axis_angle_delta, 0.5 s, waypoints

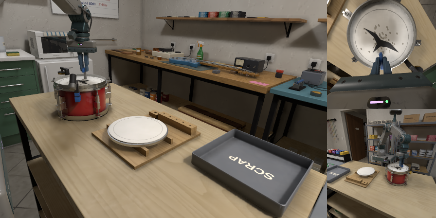R 509 436 190, 1 0 -100, -80 60 0, 9. Base. Camera 198 -491 381, 60 70 -37, 77 -63 6

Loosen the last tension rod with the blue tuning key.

position: -0.3 0.2 1.8; rotation: -0.04 0.02 1.00 0.7; gripper: 0.0
base: 0.0 0.0 0.0
